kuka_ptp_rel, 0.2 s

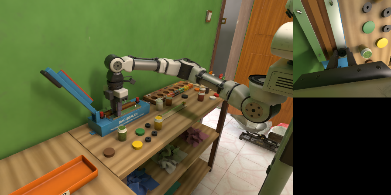R joints 10 99 -83 83 97 -99 -18, 728 303 85, 1 -1 -100, -100 -4 -1, 25. Torso joints 511. Base. Camera 149 743 495, 61 -67 -42, -73 -68 4

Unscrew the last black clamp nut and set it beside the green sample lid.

PTP_REL {A1 -0.07, A2 -0.66, A3 0.82, A4 0.07, A5 -0.61, A6 -0.80, A7 -24.48}
GRIP(20.1)
